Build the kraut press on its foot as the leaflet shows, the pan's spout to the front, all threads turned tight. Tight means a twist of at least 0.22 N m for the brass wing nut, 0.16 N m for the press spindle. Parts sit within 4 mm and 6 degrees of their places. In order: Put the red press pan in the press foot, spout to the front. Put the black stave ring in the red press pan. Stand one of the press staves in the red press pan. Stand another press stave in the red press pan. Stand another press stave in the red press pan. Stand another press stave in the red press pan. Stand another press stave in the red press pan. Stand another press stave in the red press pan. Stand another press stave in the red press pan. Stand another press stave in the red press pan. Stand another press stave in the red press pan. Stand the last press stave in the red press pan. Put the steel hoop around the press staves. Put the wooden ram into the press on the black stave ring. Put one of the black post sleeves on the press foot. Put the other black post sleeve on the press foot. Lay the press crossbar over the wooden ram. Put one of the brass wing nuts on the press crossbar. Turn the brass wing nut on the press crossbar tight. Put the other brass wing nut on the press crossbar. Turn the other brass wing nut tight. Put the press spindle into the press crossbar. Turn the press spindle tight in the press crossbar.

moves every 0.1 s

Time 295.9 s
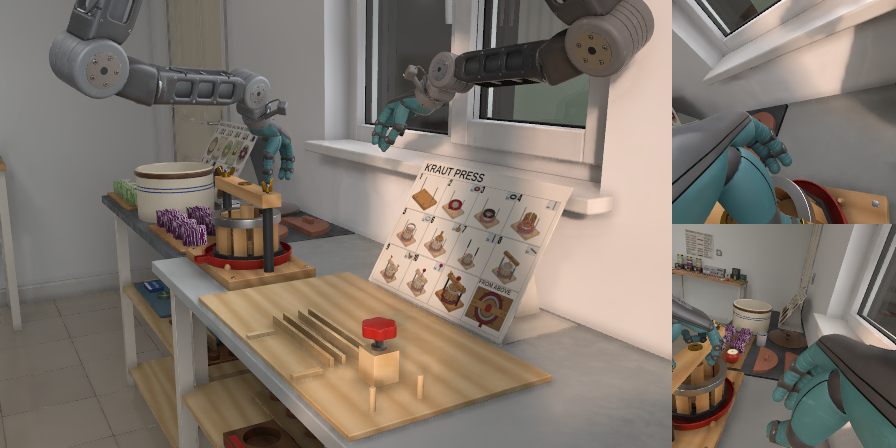C513 R525540612455589506471480594020t515529624i523564625m506564626r490540566e603489512 L468560622500600500462500407052t510488624i524421626m507421625r490460566e399500532

L515500480500505500500t504495500
L504501475500505500500t505497500
L493501476500505500500t505500500
L484501482500505500500t504503500
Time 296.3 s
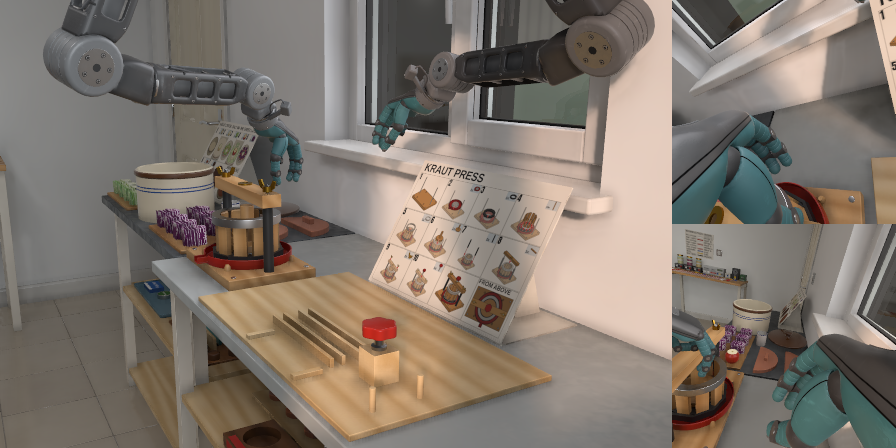C513 R525540612455589506471480594020t515529624i523564625m506564626r490540566e603489512 L471560613500600500455500411044t514480624i524421626m507421625r490460566e396498528

L478501491500505500500t503505500
L477500502500505500500t501506500
L480500512500505500500t499507500
L488500521500505500500t497506500
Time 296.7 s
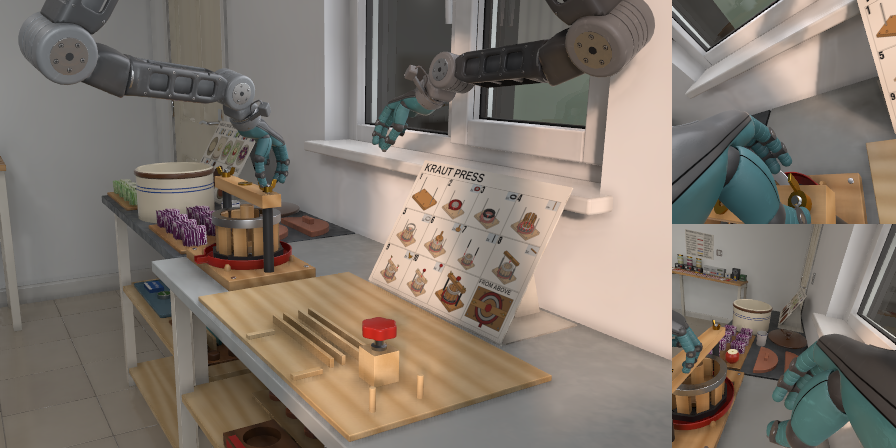C513 R525540612455589506471480594020t515529624i523564625m506564626r490540566e603489512 L463560612500600500449500414049t520485624i524421626m507421625r490460566e387493529

L497500525500505500500t495504500
L508499524500505500500t495501500
L517499519500505500500t495498500
L524499509500505500500t496495500
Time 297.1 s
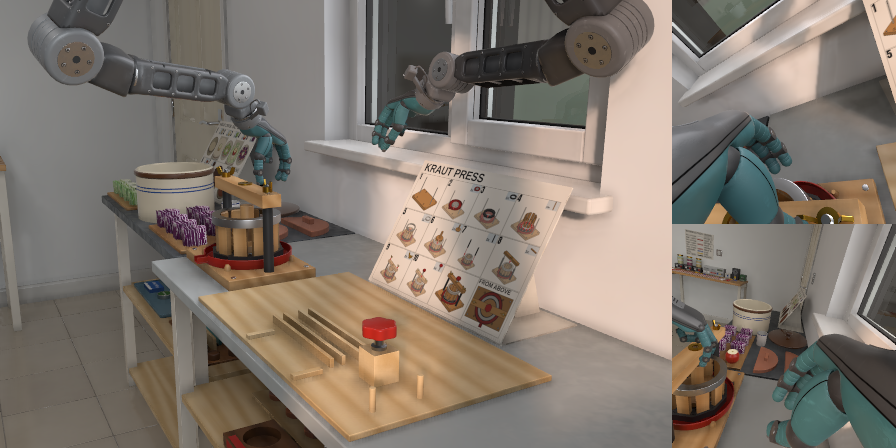C513 R525540612455589506471480594020t515529624i523564625m506564626r490540566e603489512 L465561621500600500443500418056t514492624i524421626m507421625r490460566e388494539

L526499498500505499500t498494500
L523500487500505499500t501493500
L515500480500505500500t503494501
L505500474500505500500t505496501
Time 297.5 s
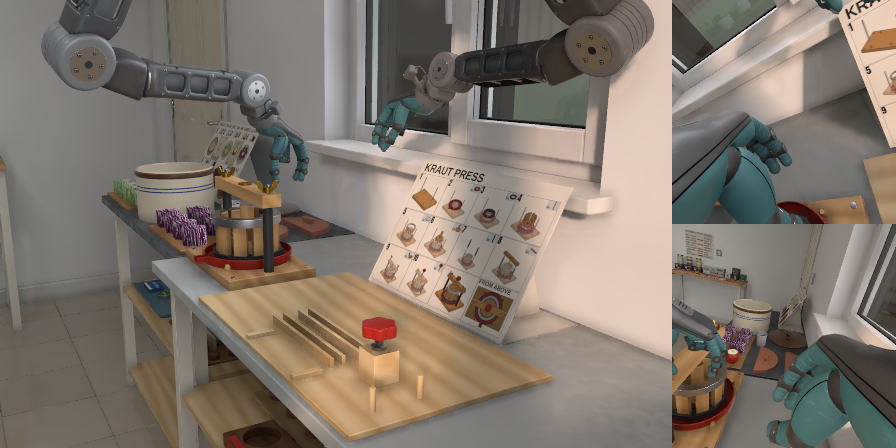C513 R525540612455589506471480594020t515529624i523564625m506564626r490540566e603489512 L474560617500600500437500423049t511485624i524421626m507421625r490460566e391496540

L494501475500505500500
L484501481500505500500t505501500
L478501491500505500500t504503500
L476501502500505500500t502505500
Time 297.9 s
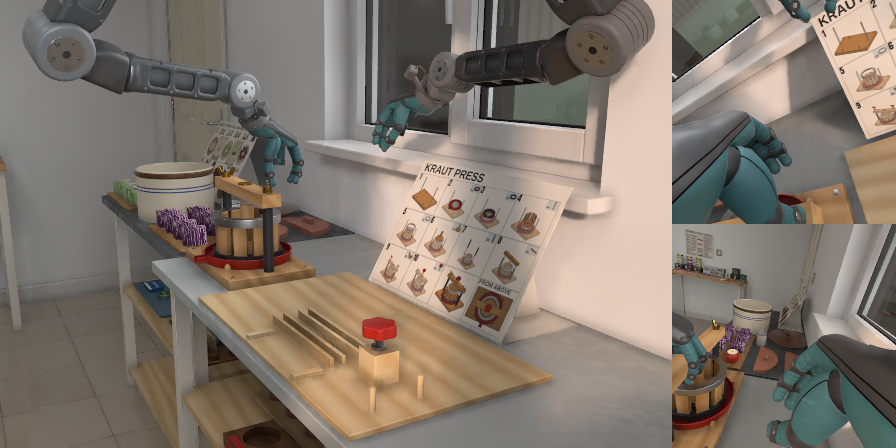C513 R525540612455589506471480594020t515529624i523564625m506564626r490540566e603489512 L469560609500600500431500428044t517480624i524421626m507421625r490460566e383491537

L479500511500505500500t500507500
L487499520500505500500t498506500
L496499525500505500500t496505500
L508499524500505500500t495503500
